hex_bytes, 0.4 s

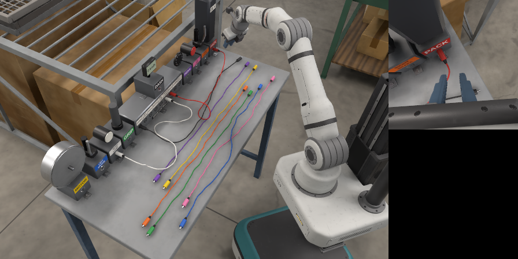R 161 1027 1460, -24 91 34, 81 0 58, 22. Base. Camera 1956, 0 75 67, 100 0 0

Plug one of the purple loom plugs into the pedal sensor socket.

6A48A374569280DB3FCBA800800800
